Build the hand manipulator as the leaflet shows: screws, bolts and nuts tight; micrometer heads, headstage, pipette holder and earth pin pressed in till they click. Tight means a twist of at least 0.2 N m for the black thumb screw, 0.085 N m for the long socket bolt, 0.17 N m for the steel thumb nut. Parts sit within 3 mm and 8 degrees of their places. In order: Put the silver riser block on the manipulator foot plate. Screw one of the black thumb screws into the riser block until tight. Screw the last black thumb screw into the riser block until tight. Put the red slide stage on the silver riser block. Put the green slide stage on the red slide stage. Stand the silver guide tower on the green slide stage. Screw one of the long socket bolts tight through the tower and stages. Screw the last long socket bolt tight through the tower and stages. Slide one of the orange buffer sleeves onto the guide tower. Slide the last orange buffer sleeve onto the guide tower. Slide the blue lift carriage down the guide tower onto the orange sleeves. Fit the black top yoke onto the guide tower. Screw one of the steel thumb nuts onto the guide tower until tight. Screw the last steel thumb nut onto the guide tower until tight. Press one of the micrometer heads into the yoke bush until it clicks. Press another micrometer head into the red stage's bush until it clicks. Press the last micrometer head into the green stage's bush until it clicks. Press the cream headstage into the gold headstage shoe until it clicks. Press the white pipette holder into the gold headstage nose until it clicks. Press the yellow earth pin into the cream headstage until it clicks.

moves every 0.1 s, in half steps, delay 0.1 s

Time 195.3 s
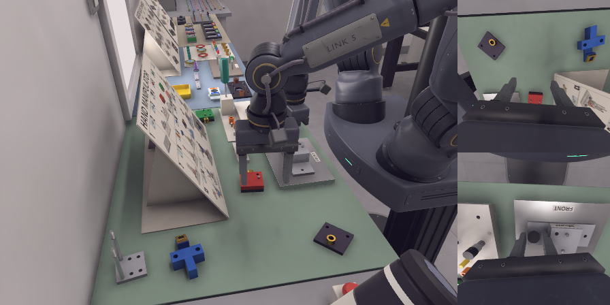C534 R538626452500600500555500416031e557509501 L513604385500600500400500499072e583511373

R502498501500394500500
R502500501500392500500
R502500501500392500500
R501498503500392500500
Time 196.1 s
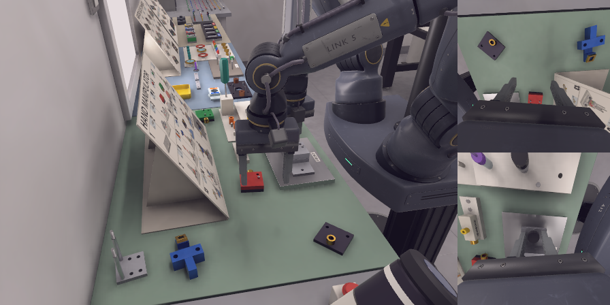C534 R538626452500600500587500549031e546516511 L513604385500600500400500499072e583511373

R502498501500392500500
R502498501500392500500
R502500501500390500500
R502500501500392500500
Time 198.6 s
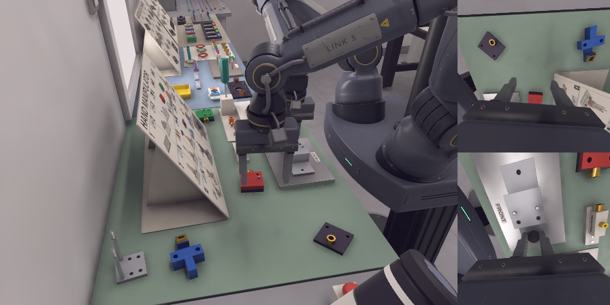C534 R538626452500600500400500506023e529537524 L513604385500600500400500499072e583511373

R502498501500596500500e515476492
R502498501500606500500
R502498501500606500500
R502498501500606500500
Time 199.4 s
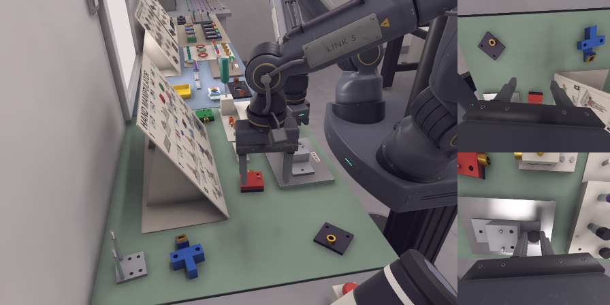C534 R538626452500600500493500600023e538525518 L513604385500600500400500499072e583511373

R501498503500606500500
R501498503500608500500
R501498503500608500500
R501498503500608500500
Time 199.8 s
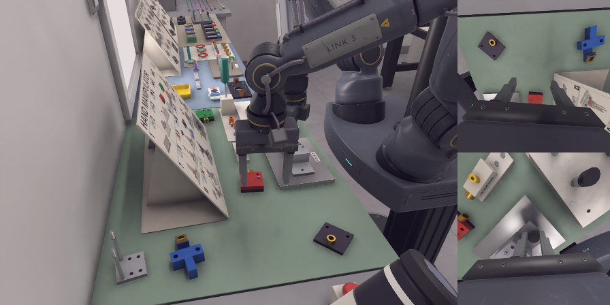C534 R538626452500600500573500569023e543519514 L513604385500600500400500499072e583511373

R501498503500608500500
R501498503500606500500
R503498504500608500500
R503498504500606500500
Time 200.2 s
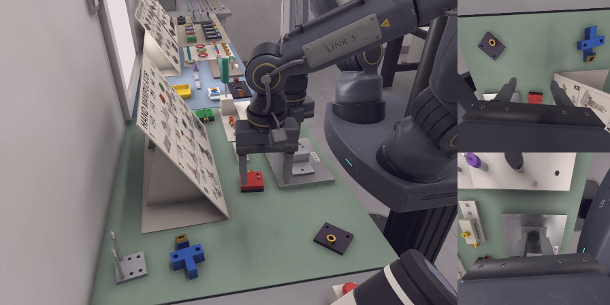C534 R538626452500600500600500506023e548515509 L513604385500600500400500499072e583511373

R503498504500608500500e519486483
R503498504500608500500
R503498504500606500500
R503498504500608500500
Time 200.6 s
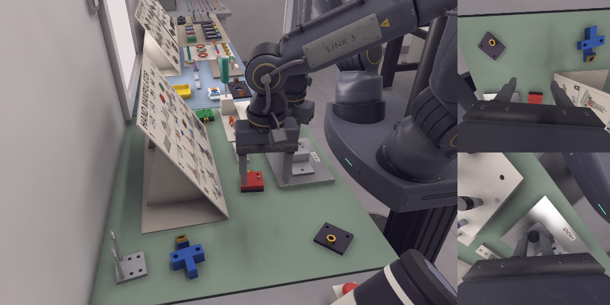C534 R538626452500600500567500426023e553512505 L513604385500600500400500499072e583511373

R503498504500608500500
R504498502500608500500
R504498502500608500500
R504498502500606500500
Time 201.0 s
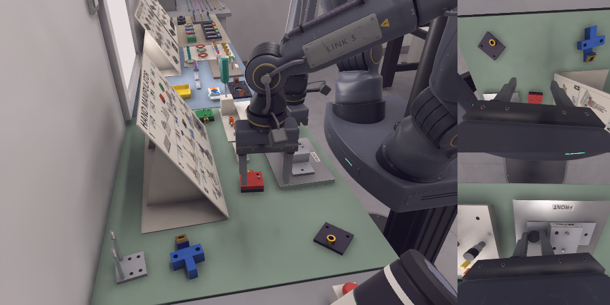C534 R538626452500600500504500400023e558509500 L513604385500600500400500499072e583511373

R504498502500608500500
R504498502498606499500
R504498502498606499500
R504498502500606500500e521494479
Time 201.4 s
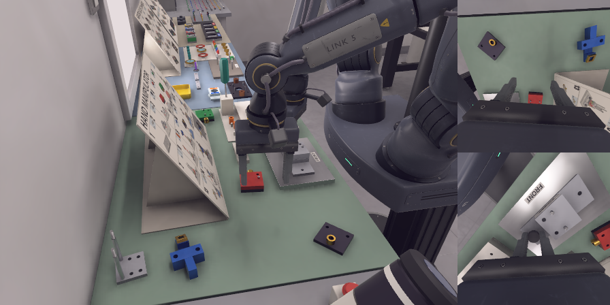C534 R538626452500600500425500434023e564507494 L513604385500600500400500499072e583511373

R504498502500608500500
R504498502500606500500
R502496501500608500500
R502498501500606500500
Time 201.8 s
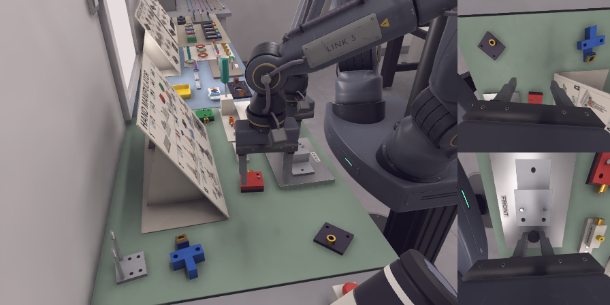C534 R538626452500600500400500498023e570506489 L513604385500600500400500499072e583511373

R502496501500582500500
R502496501500540500500
hold
hold
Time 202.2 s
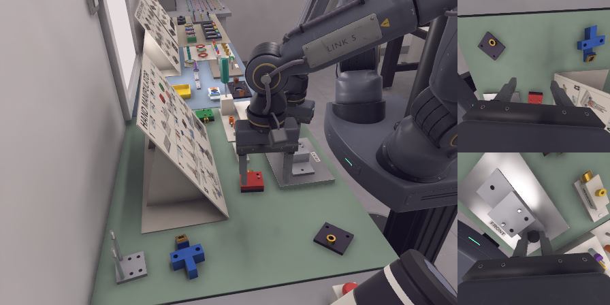C534 R538626452500600500410500544023e573506485 L513604385500600500400500499072e583511373

R502496501500500500510
R502496501500500500508
hold
hold
R501498503500492500500
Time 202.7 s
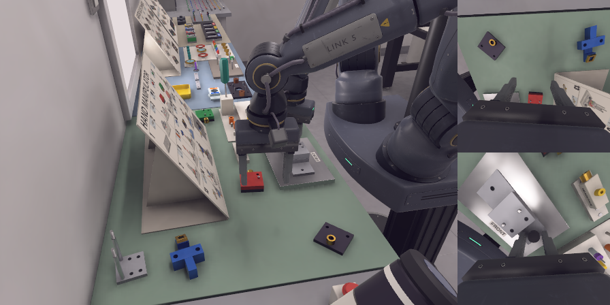C534 R538626452500600500410500544032e573505485 L513604385500600500400500499072e583511373

R501500503500454500500
R501500503500412500500
R502500501500392500500
R502498501500388500500
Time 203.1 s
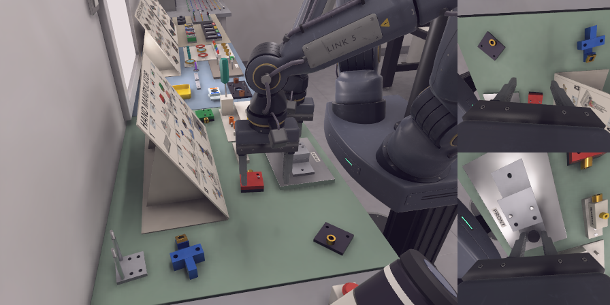C534 R538626452500600500400500493031e569506490 L513604385500600500400500499072e583511373

R502498501500388500500
R502500501500390500500
R502500501500386500500
R501498503500386500500
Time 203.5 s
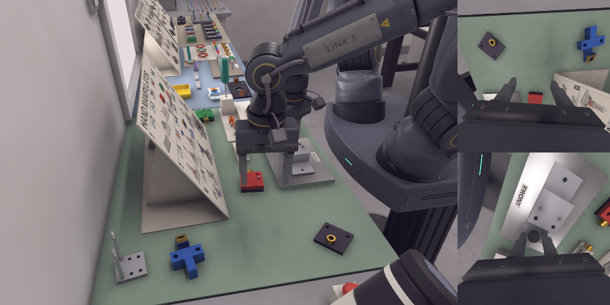C534 R538626452500600500447500415031e563507495 L513604385500600500400500499072e583511373

R501498503500388500500
R502500501500390500500
R502500501500388500500
R502500501500386500500
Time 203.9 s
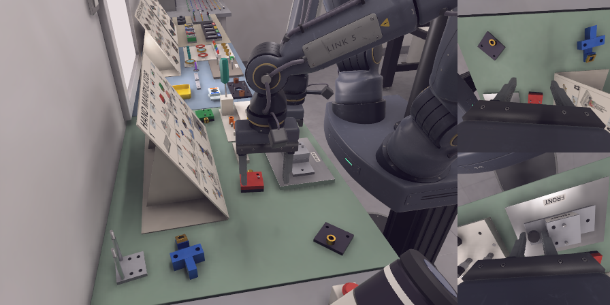C534 R538626452500600500516500401031e557509501 L513604385500600500400500499072e583511373

R502498501500386500500
R502498501500386500500
R501498503500388500500
R501500503500388500500
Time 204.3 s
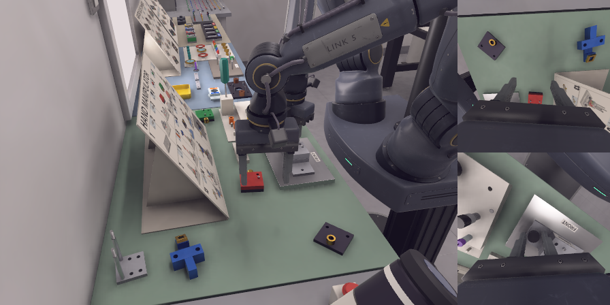C534 R538626452500600500584500445031e552512506 L513604385500600500400500499072e583511373

R502500501500388500500
R502500501500388500500e469522523
R502500501500388500500
R502500501500388500500
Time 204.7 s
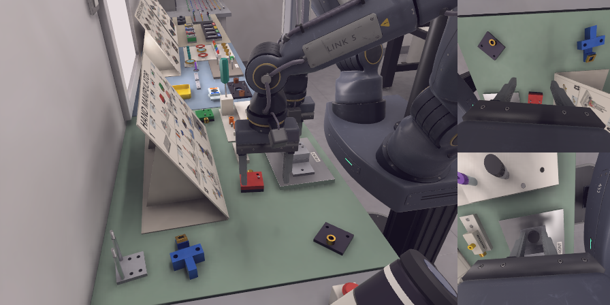C534 R538626452500600500597500525031e546516511 L513604385500600500400500499072e583511373

R502498501500388500500
R502498501499388502500
R502498501499388502500
R504500502500388500500
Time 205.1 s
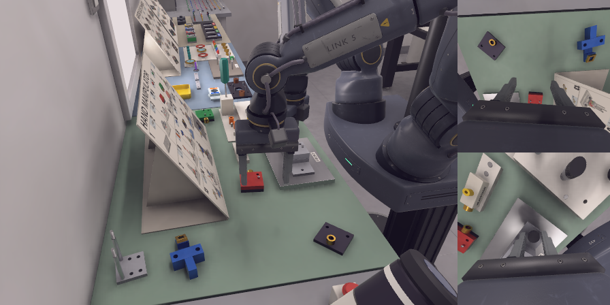C534 R538626452500600500537500593031e541521515 L513604385500600500400500499072e583511373

R502500501500386500500e470532521
R502500501500390500500
R502500501500388500500
R502498501500390500500
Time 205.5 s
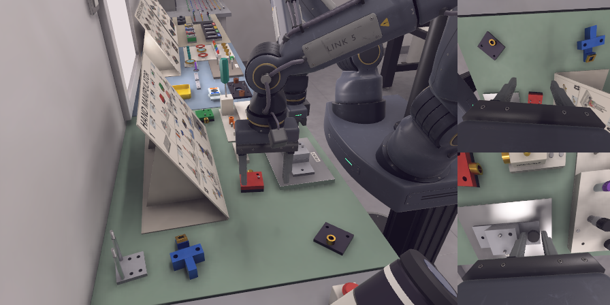C534 R538626452500600500457500590031e535527519 L513604385500600500400500499072e583511373

R502498501499388502500
R502500501499386502500
R501500503500390500500e474538517
R502500501500398500500
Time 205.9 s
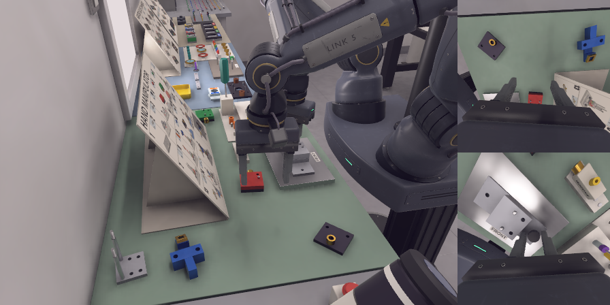C534 R538626452500600500408500540031e531533523 L513604385500600500400500499072e583511373

R502500501500434500500
R502498501500474500500
hold
R502500501500500500468
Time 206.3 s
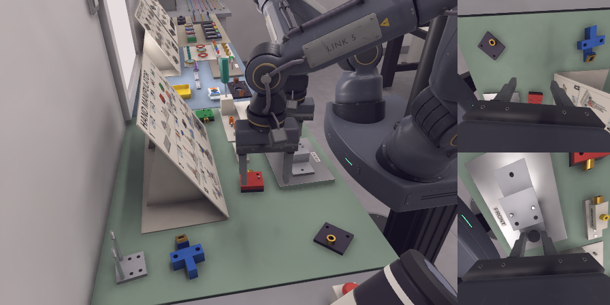C534 R538626452500600500401500510031e529536524 L513604385500600500400500499072e583511373

R502500501
hold
hold
hold
hold
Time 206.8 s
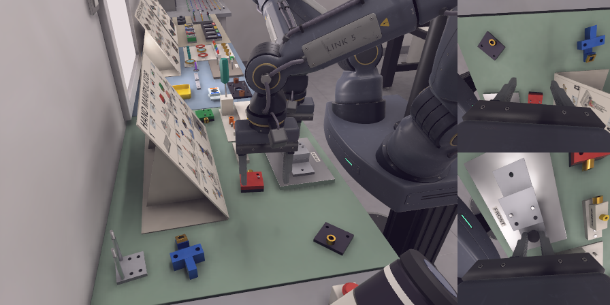C534 R538626452500600500401500510024e529536524 L513604385500600500400500499072e583511373

R502498501500508500500
R502498501500544500500
R502498501500584500500
R502498501500602500500
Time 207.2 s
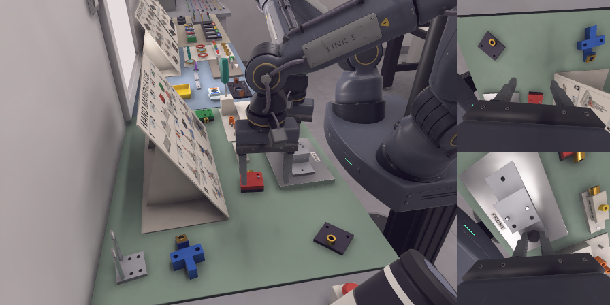C534 R538626452500600500413500550024e531533522 L513604385500600500400500499072e583511373

R502498501500606500500
R502498501500608500500e519476487
R502498501500608500500
R502498501500608500500
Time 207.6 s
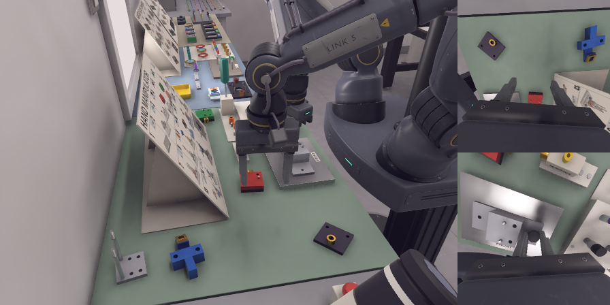C534 R538626452500600500466500594024e536527519 L513604385500600500400500499072e583511373

R502498501500604500500
R501498503500608500500
R501498503500608500500
R501498503500608500500
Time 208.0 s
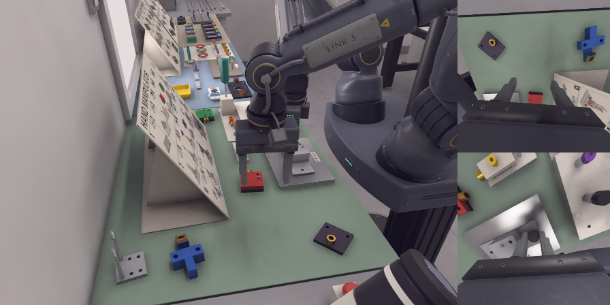C534 R538626452500600500542500591024e541521515 L513604385500600500400500499072e583511373

R501498503500608500500
R501498503500606500500
R501498503500606500500
R501498503500608500500e518484484
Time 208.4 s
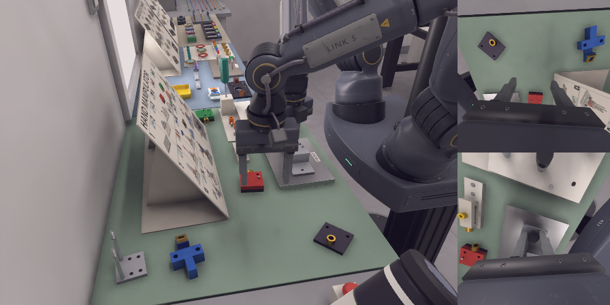C534 R538626452500600500594500533024e546516511 L513604385500600500400500499072e583511373

R503498504500606500500
R503498504500606500500
R503498504500608500500
R503498504500608500500
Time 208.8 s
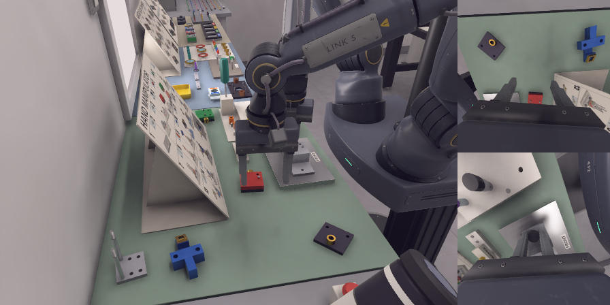C534 R538626452500600500590500457024e551513507 L513604385500600500400500499072e583511373

R503498504500608500500
R503498504500606500500
R503498504500606500500
R504498502500606500500
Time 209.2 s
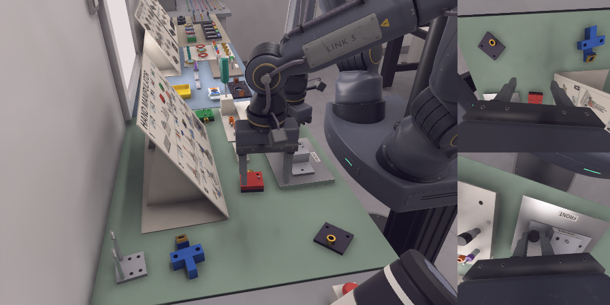C534 R537626452500600500522500402024e556510502 L513604385500600500400500499072e583511373

R504498502500608500500
R504498502500606500500
R504498502500608500500
R504498502498608499500e520494481
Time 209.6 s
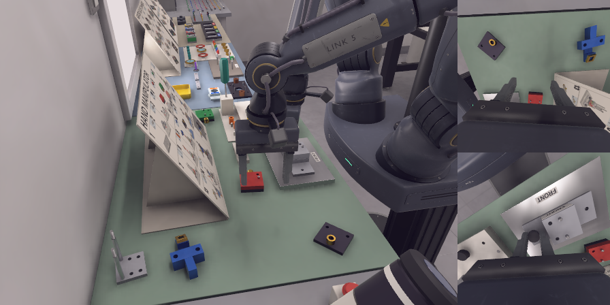C534 R538626452500600500446500416024e562507496 L513604385500600500400500499072e583511373

R504498502498606499500
R504498502500606500500
R502498501500608500500
R501498503500608500500
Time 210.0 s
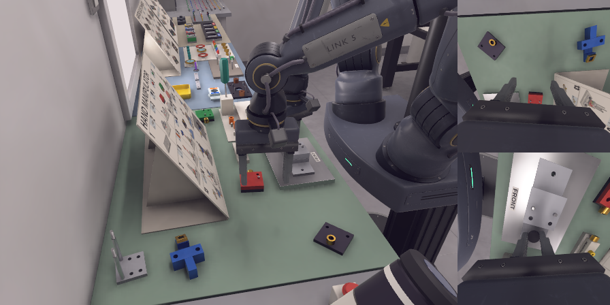C534 R538626452500600500405500468024e567506491 L513604385500600500400500499072e583511373

R501498503500610500500
R504498502500608500500
R504498502500600500500e541500455
R502498501500564500500
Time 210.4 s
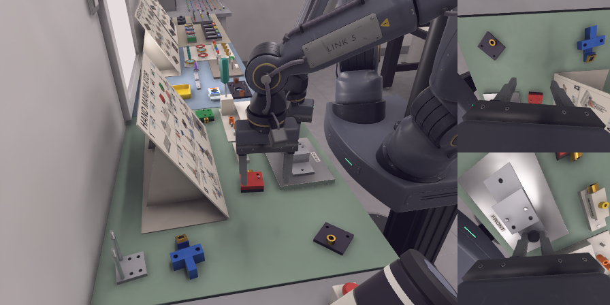C534 R538626452500600500410500544024e575505484 L513604385500600500400500499072e583511373

R502498501500526500500
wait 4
R503500504
hold
hold
R503500504500500500510
hold
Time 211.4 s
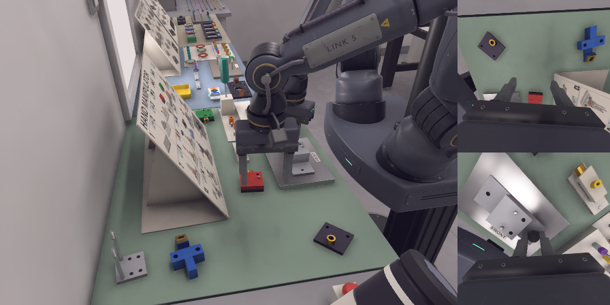C534 R538626452500600499416500554024e576506482 L513604385500600500400500499072e583511373

hold
hold
R502500501
hold
hold
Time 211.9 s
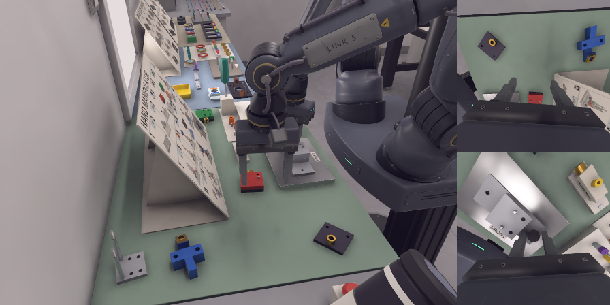C534 R538626452500600500416500554034e576506482 L513604385500600500400500499072e583511373

hold
R501472503e526494501
R502448505500496500500e541486515
R503448517500476500500e526482539
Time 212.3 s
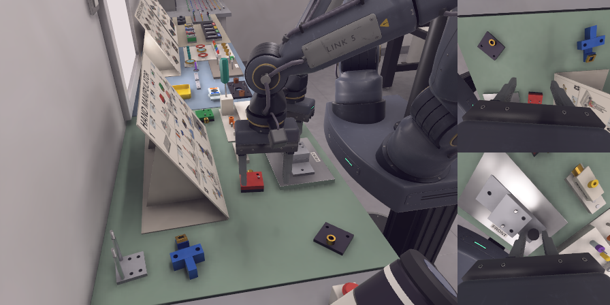C534 R538620453500600500414500551034e581504483 L514604385500600500400500499072e583511373

R502466534500450500500
R504482553500422500500
R505494564500406500500
R506498567500398500500
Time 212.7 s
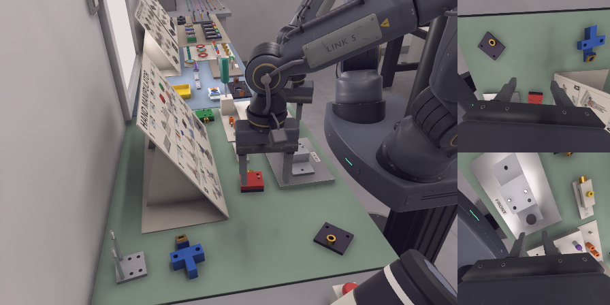C534 R538616463500600500400500503034e580501498 L513604385500600500400500499072e583511373

R506498567500398500500
R506498567500396500500
R506500567502396501500
R506500567502396501500
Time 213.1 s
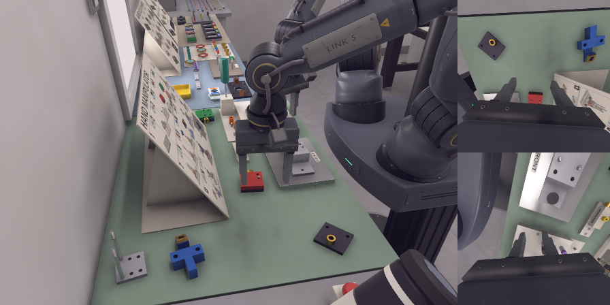C534 R539616476500600500425500434034e579501513 L513604385500600500400500499072e583511373

R507498570500394500500
R508498568500396500500
R506502563500402500500
R504516546502426501500
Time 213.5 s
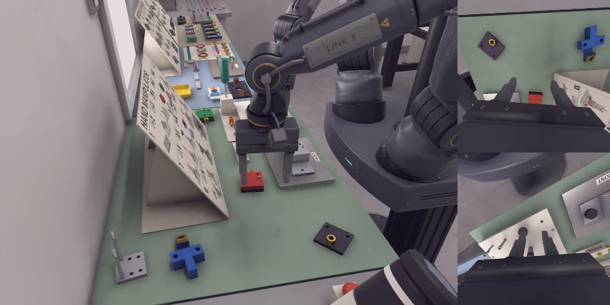C534 R540617492500600499499499400034e583502526 L513604385500600500400500499072e583511373

R503528530502454501500
R503522512503480499500
R503508504500494500500
hold
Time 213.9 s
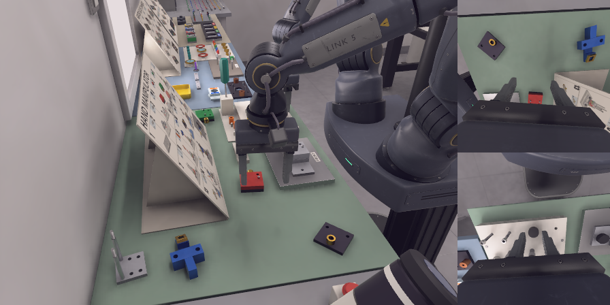C534 R541621495500600500513500401034e581502525 L513604385500600500400500499072e583511373

R502498501500500500500
hold
hold
hold
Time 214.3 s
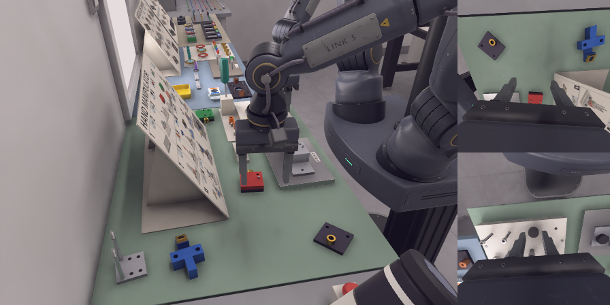C534 R541620495500600500513500401034e581502525 L513604385500600500400500499072e583511373

hold
hold
R500500500
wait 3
R502522501
R503540504500500500466
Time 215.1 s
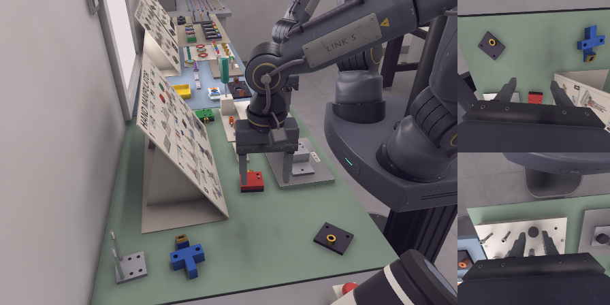C534 R540621494500600500513500401034e579502524 L513604385500600500400500499072e583511373

R503532504
hold
hold
hold
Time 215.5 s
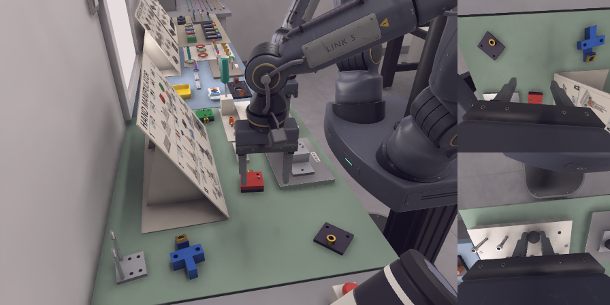C534 R541626495500600500513500401024e575503521 L513604385500600500400500499072e583511373

hold
R500476500
R502456496500496500500
R504450478499474502500
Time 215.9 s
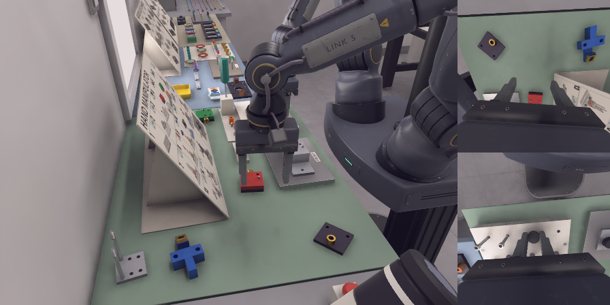C534 R541621494500600500516500401024e579502524 L513604385500600500400500499072e583511373

R505458456500448500500
R505468434500422500500
R506476418500402500500
R506480414500396500500
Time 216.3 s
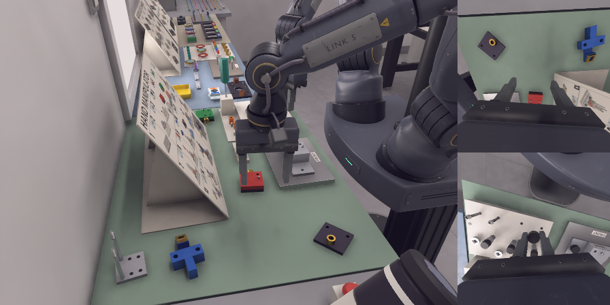C534 R541615482500600500562500422024e580502523 L513604385500600500400500499072e583511373

R506480412500394500500
R509478411498394499500
R508478413498396499500
R507480415500396500500e471506458
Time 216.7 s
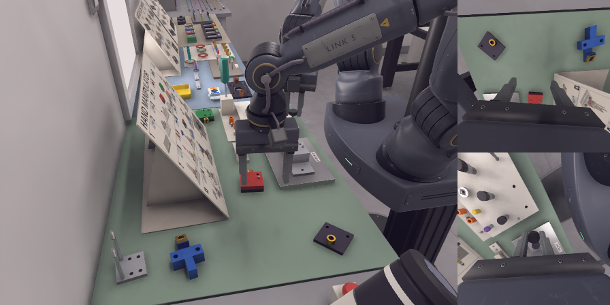C534 R542610463500600500599500489024e573502515 L513604385500600500400500499072e583511373

R505482414499394502500e469508454
R505484414499394502500e463512456
R503490419500398500500e457516455
R502504421500396500500e452524448
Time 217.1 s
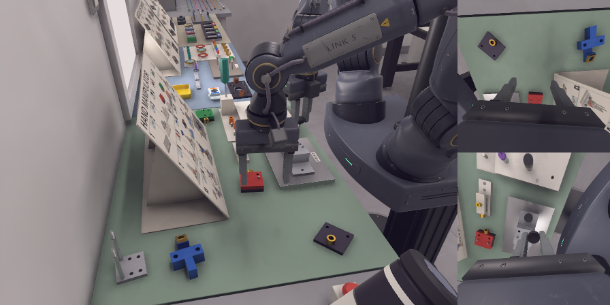C534 R543607444500600501579500562024e565505505 L513604385500600500400500499072e583511373

R499518422498394499500e447530444
R495534427498396499500
R494546433500400500500
R495554449499422502500
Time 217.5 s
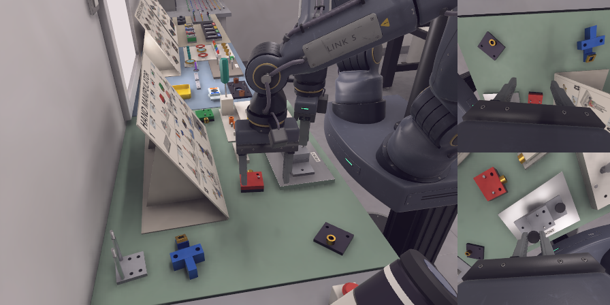C534 R542614428500600501513499599024e553513493 L513604385500600500400500499072e583511373

R497552465497446501500
R499530484497472501500
hold
R501500503
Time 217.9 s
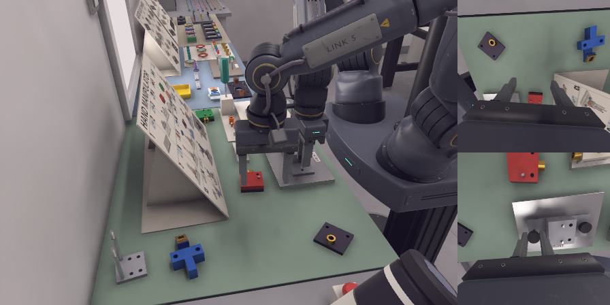C534 R542621423499600500487500599024e548518487 L513604385500600500400500499072e583511373

hold
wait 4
R503502504
R503506504500498500500
R503510504
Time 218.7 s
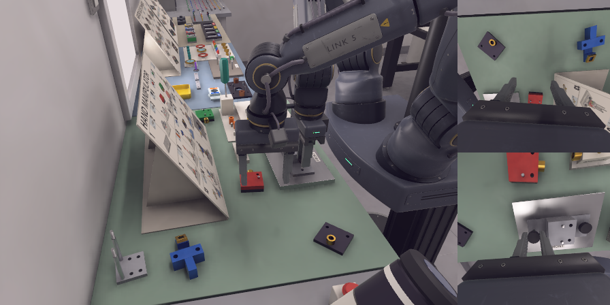C534 R542622424499600500488500599024e548518487 L513604385500600500400500499072e583511373

R501510503
R501508503
R502508501
hold
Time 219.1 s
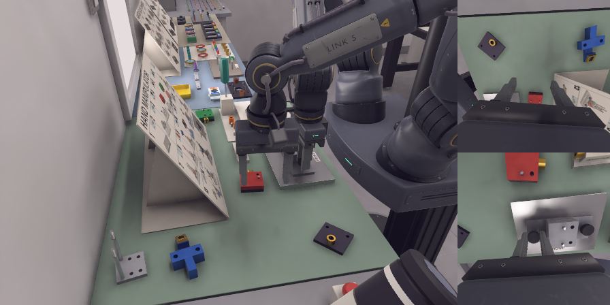C534 R542624424500600500487500599024e547519486 L513604385500600500400500499072e583511373

hold
hold
R501506503
R501512503
